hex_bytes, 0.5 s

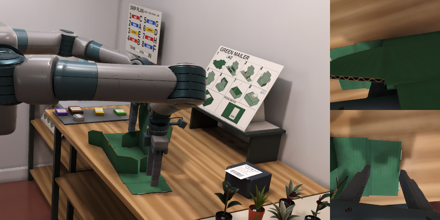R 30 678 1416, -1 100 5, 24 5 -97, 64. L -67 637 1764, -4 100 -1, 36 0 -93, 0. Base. Camera 721, 3 29 96, 99 -11 0

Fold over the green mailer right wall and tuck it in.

71075E7F8814852C7E866800800800800800800FFD800800800
